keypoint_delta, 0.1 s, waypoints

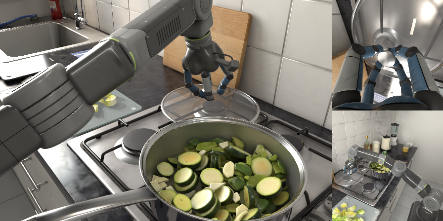R 108 373 738, 24 95 21, -97 22 9, 27, tips 0 -26 147, 17 1 145, 2 17 145, -23 1 148. Camera 1370, -1 50 86, 100 2 0

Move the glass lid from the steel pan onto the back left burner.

R500501500556485497449513507t500481498i529499500m494539500r482499494
